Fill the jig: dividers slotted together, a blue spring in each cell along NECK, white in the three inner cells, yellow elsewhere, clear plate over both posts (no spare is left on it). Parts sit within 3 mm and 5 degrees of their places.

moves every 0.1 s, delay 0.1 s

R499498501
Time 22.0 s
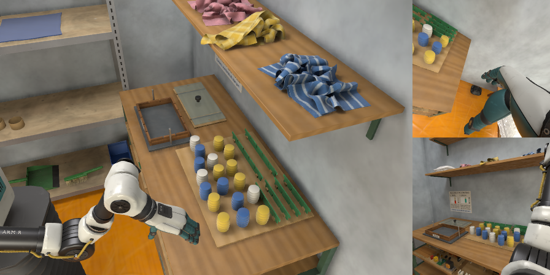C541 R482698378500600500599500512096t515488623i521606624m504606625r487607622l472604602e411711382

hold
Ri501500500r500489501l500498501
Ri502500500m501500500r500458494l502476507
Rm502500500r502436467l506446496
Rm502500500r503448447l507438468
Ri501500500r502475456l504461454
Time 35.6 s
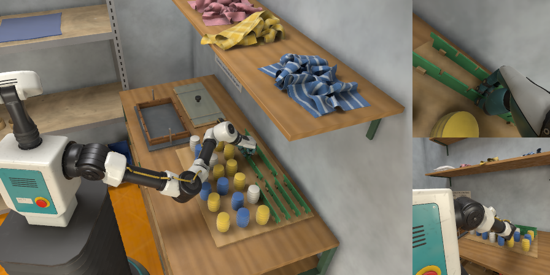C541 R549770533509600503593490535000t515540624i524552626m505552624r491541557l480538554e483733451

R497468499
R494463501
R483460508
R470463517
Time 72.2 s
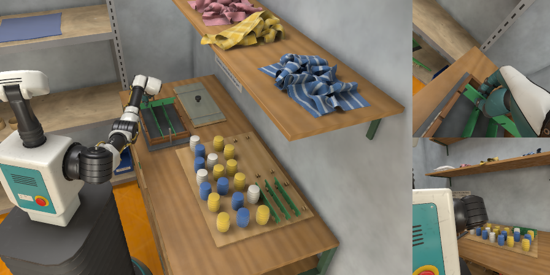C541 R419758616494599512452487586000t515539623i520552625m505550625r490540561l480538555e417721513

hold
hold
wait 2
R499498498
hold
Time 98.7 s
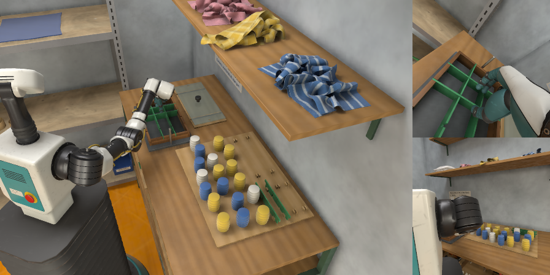C541 R439757607497599512463488592034t515522625i524571626m507571625r490540566l479539559e422726508

hold
B501503492
B504509476
R498498500 B507516459
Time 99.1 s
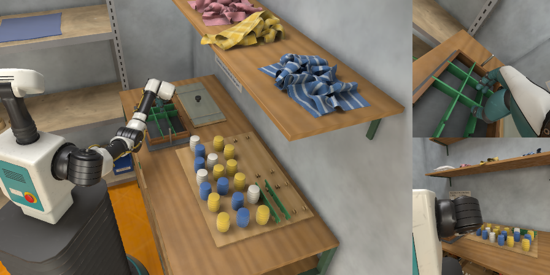C541 R442757605497599512465488593034t515522625i524571626m507571625r490540566l479539559e422726507

B508520447
B509521445
B508519452
B506514465
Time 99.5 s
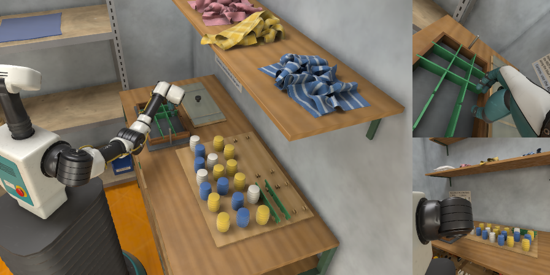C541 R458757598499599512479488597034t515522625i524571626m507571625r490540566l479539559e424726504

B502506483
hold
hold
hold
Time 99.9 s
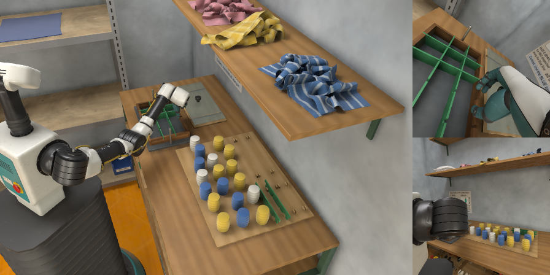C541 R464757595499599512484488598034t515522625i524571626m507571625r490540566l479539559e425726502

hold
hold
hold
hold
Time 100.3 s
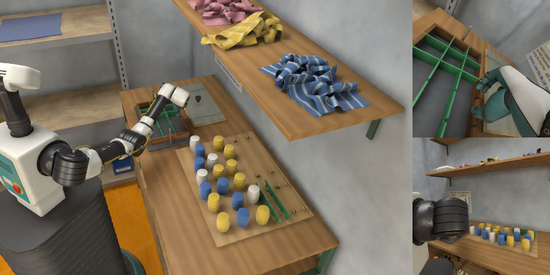C541 R464757595499599512484488598034t515522625i524571626m507571625r490540566l479539559e425726502

hold
hold
hold
R502492495
R507487489
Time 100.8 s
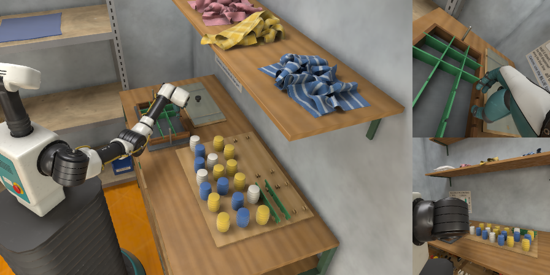C541 R464757595499599512484488598034t515522625i524571626m507571625r490540566l479539559e425726502

R515486480500501500500
R521489472500503500500
R528492465500505500500
R533495458500508500500
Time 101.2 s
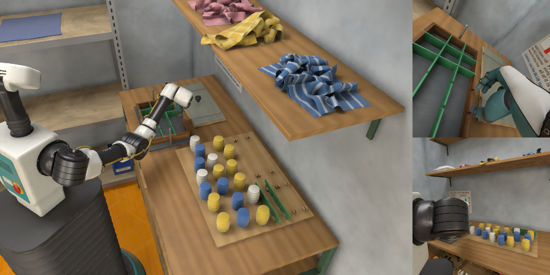C541 R468753590499599512485488598034t515522625i524571626m507571625r490540566l479539559e429729499

R536497455500512500500
R536498455499514500500
R536499455499516501500
R536498455500516501500
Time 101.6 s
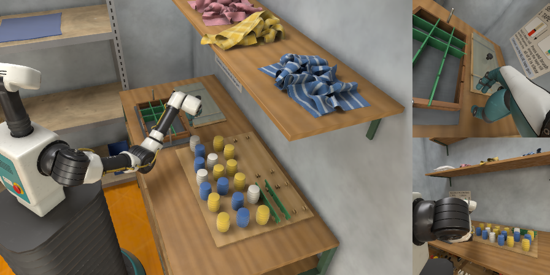C541 R482752574501599513498487599034t515522625i524571626m507571625r490540566l479539559e436738488

R536499455500516500500
R537498455499516500500
R537499455499517500500
R536498455499517500500
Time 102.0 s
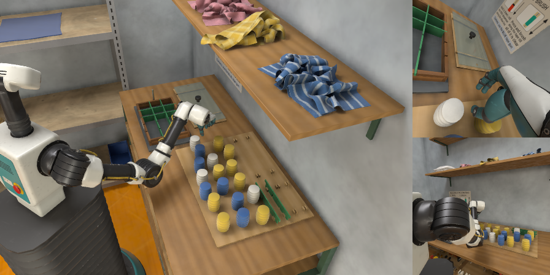C541 R500752554503599512523488597034t515522625i524571626m507571625r490540566l479539559e444744475

R536498455500516500500
R536498455500516500500
R536499455500516500500
R536499455499516500500
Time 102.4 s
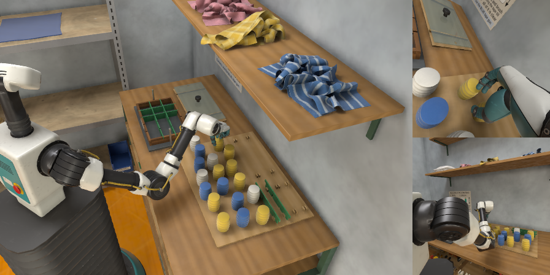C541 R516752536505599510544488589034t515522625i524571626m507571625r490540566l479539559e452745461

R537498454499517500500
R536498455500517500500
R536498455500516500500
R536498455499516500500
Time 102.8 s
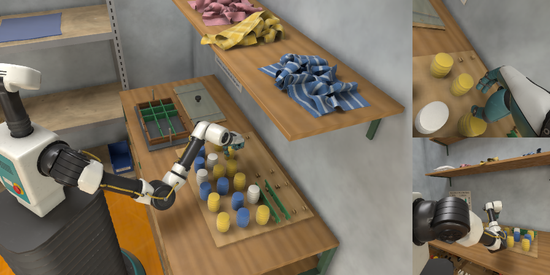C541 R531752518507599509563489577034t515522625i524571626m507571625r490540566l479539559e459742448

R536498455499516500500
R536498455500517500500
R537498455500517500500
R536498455500516500500
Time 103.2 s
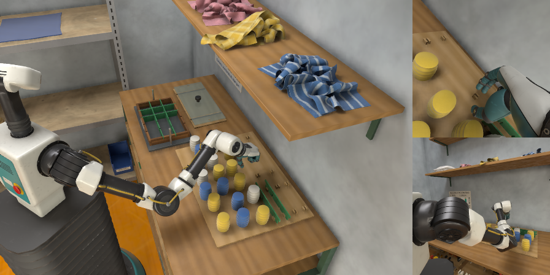C541 R547753500508599507579490561034t515522625i524571626m507571625r490540566l479539559e464737438

R536498455499515500500
R536498455499514499500
R533499459499511499500
R528501464500507499500
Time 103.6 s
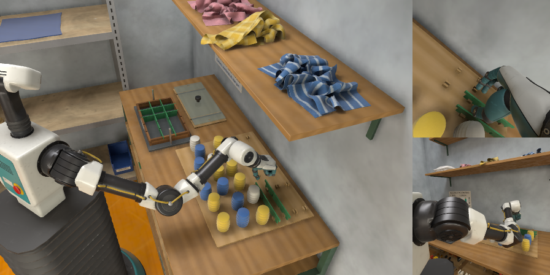C541 R562753483508600504590491543034t515522625i524571626m507571625r490540566l479539559e468731435

R522504471500504500500
R516505477500503500500
R510507486
R505508491
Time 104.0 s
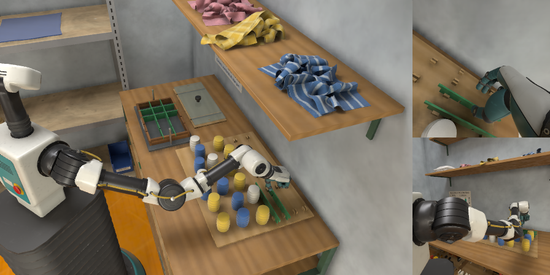C541 R573755471508600504593491536034t515522625i524571626m507571625r490540566l479539559e471725436

R501505496
hold
hold
hold
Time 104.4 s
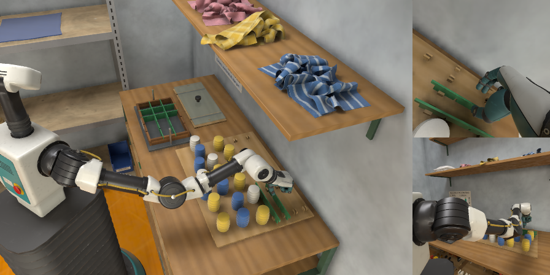C541 R575758468508600504593491535034t515522625i524571626m507571625r490540566l479539559e471724437

hold
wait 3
R497509499t500506500i500494500m500496501
R497520499
R498525499t500506500i500493500m500495500
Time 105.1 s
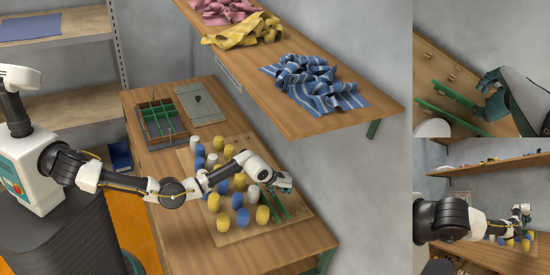C541 R575760468509600504593491535030t515525625i524569626m507569626r490540566l479539559e471724437

R499521499t500505500i500493500m500494500
R498516499t500505500i500493500m500494500
R497511500t500505500i500493500m500494500
R497505499t500505500i500493500m500494500
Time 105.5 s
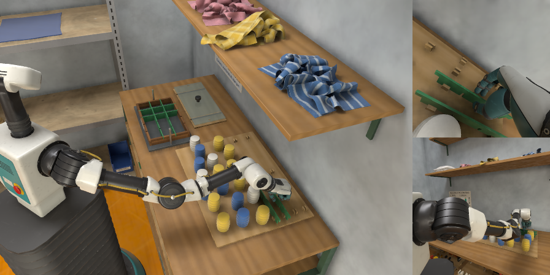C541 R575769468508600504593491535015t515531625i524560626m507562626r490540566l479539559e470726439

Rt500505500i500493500m500494500
Rt500505500i500493500m500494500
Rt500505500m500494499
Rt500502499
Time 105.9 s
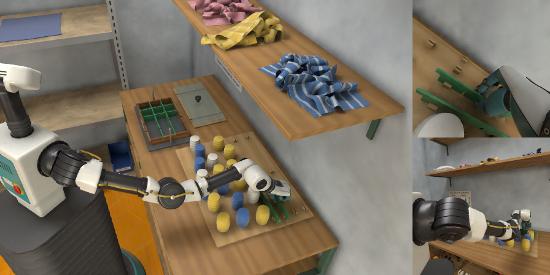C541 R575770468509600504593491535003t515536625i524553626m507555626r490540566l479539559e470727439

Rt501515494i497491496m499494496r500500499l500500499
Rt503529487i495484493m499489493r500500497l500500497
R497497500500500499500t505538479i494480490m498484490l501500497
R497497500t506536480i496480490m498485491r500500497
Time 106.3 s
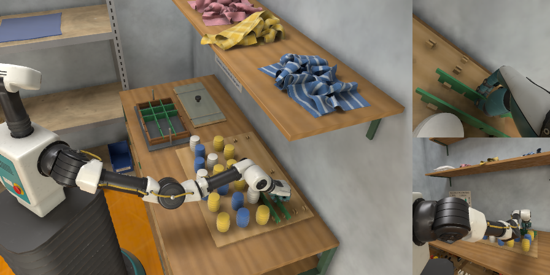C541 R575770468509600504593491535000t514539624i521552626m507552624r490540564l478539557e470727439

Rt506536480i497478489m497484491r500500497l501501498
Ri495479490l501501498
Rm497484491r500500497l500500498
Rr500500497l500500498
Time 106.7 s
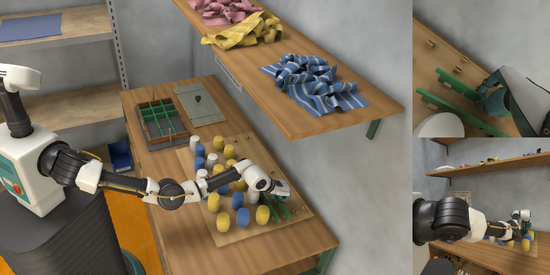C541 R575770468509600504593490535000t515539624i523552626m508552624r490540561l479540555e470727438

hold
Rr500501497l500501498
Rl502498501
hold
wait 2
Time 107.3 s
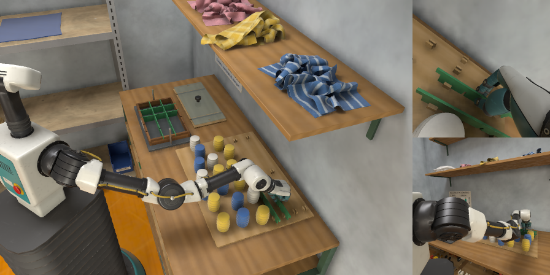C541 R575770468509600504593490535000t515539624i523552626m507552625r490541558l480538554e470727438

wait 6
R497489499
R497479500
R496468500
R493462504
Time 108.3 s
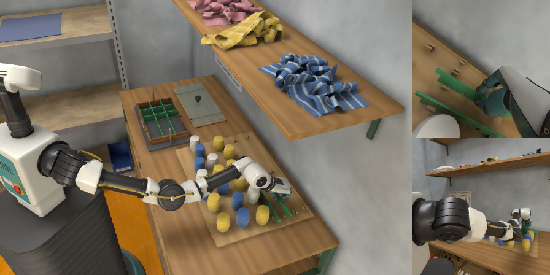C541 R575766468509599504593490535000t515539624i523552626m507552625r490541558l480538554e470727437

R484460512500498500500
R473463523500495500500
R462473531500491501500
R458482535500488501500
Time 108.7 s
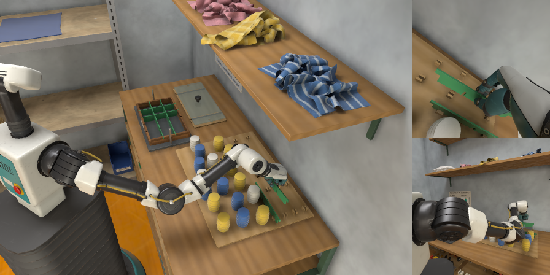C541 R568751475510599504591490539000t515539624i523552626m507552625r490541558l480538554e470727433

R456489538500485501500
R456493539500483500500
R455495539500482500500
R455495539500481501500
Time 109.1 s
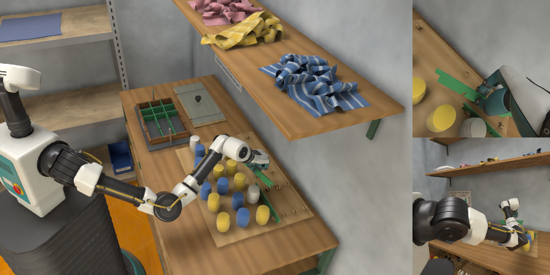C541 R551748489509599505581490557000t515539624i523552626m507552625r490541558l480538554e468732428

R455495540500481501500
R455494541501481501500
R456494540501481501500
R457494538500481501500
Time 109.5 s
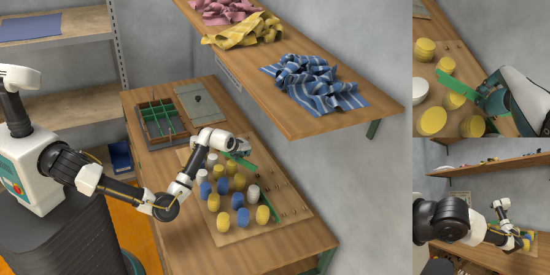C541 R535746503507600507567490574000t515539624i523551626m507552625r490541558l480538554e465737432

R456494539500481500500
R456494539500481500500
R456493539500482500500
R456494539500482501500
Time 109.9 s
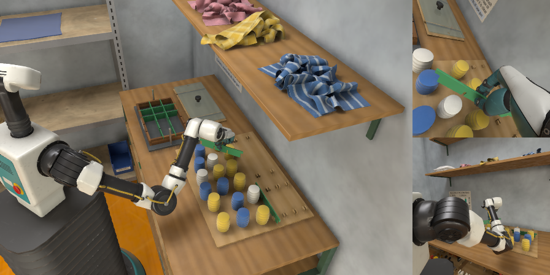C541 R516745520505600508542491590000t515539624i523551626m507552625r490541558l480538554e461742443

R456494539501481500500
R456494539501481500500
R456494538500482500500
R456493539500482501500
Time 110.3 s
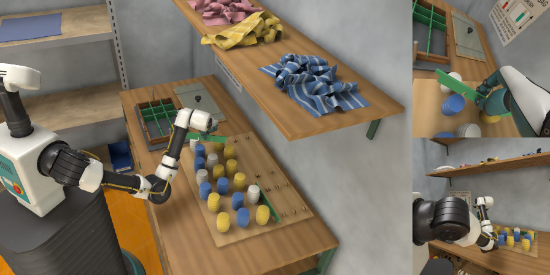C541 R498743536502599510518490598000t515539624i523551626m507552625r490541558l480538554e453745458

R456494539500481501500
R457494539500481500500
R456494539500482500500
R456493538500482500500
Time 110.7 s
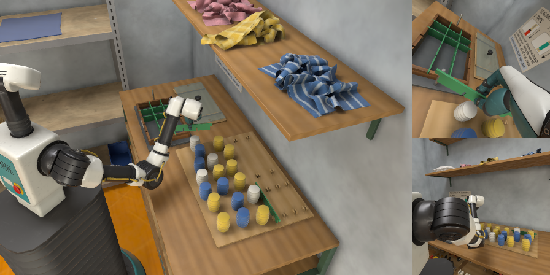C541 R481741551499600509493491599000t515539624i523551626m507552625r490541558l480538554e444744475

R456494539500483500500
R456495539500485500500
R456500538500488500500
R458507536501491500500
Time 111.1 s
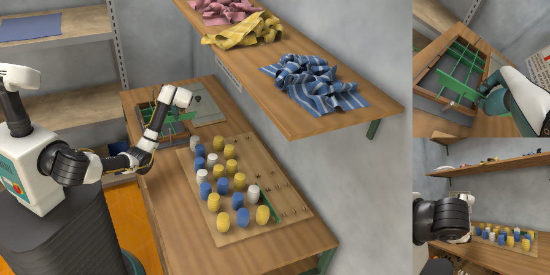C541 R463740566497600509471491595000t515539624i523551626m507552625r490541558l480538554e433739490

R466518529
R476526521
R487528511500500500500
R495525503
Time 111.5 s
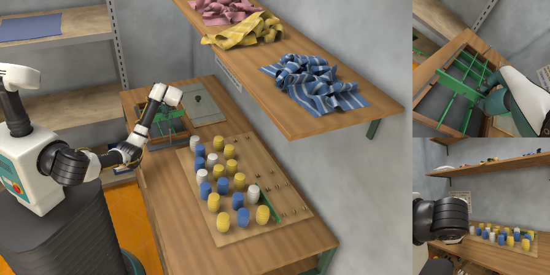C541 R451748577496600509465490593000t515539624i523551626m507552625r490541558l480538554e421738497

R498520500
R499516499
R499508500
hold
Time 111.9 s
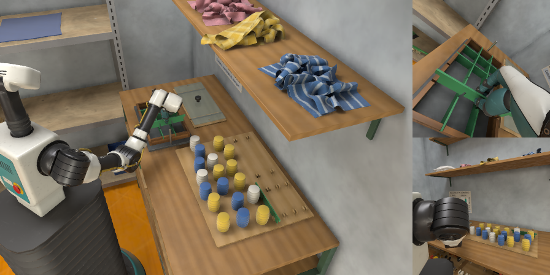C541 R451756578496600509465490593000t515539624i523551626m507552625r490541558l480538554e419742495

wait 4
R499498499
hold
hold
hold
R498500500501501500500
R498501500502502501500
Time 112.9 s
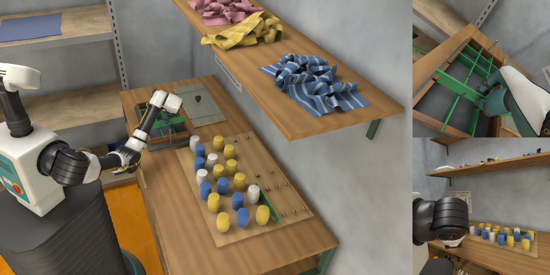C541 R451757577496600509465490593000t515539624i523551626m507552625r490541558l480538554e419742494

R497503500502503501500
R498503500
R498505500
R498505500
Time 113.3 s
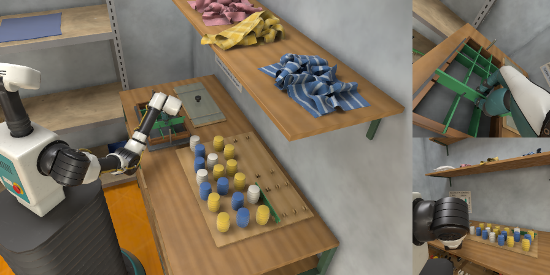C541 R450758578495599511468488594000t515539624i523551626m507552625r490541558l480538554e418744493

R499505500
R499504500
R499504499
R498505499
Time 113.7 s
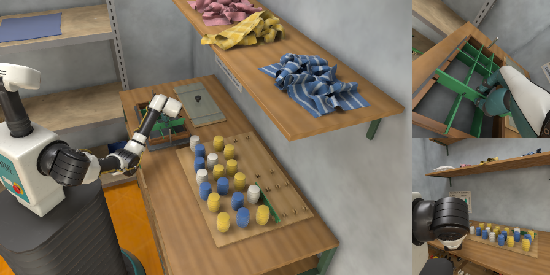C541 R450761578495599511468488594000t515539624i523551626m507552625r490541558l480538554e418745493

R498505499
R499505500
R499504500
R499504500
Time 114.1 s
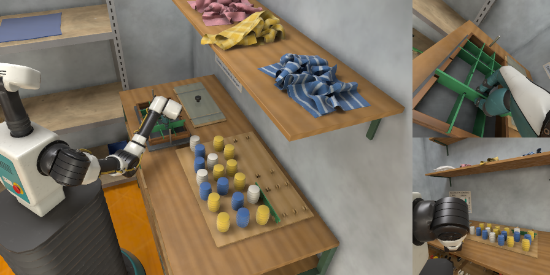C541 R450764578495599511468488594000t515539624i523551626m507552625r490541558l480538554e418746492

R498505499
R498505499
R499504500
R499504500
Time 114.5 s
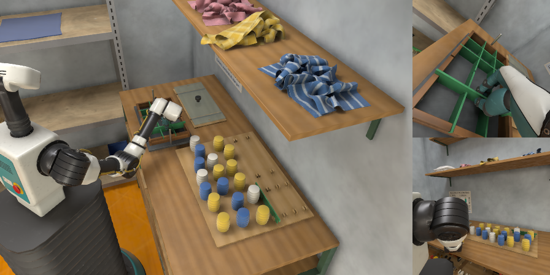C541 R450766578495599511468488594000t515539624i523551626m507552625r490541558l480538554e417747491

R499504500
R499504500
R499503500
hold
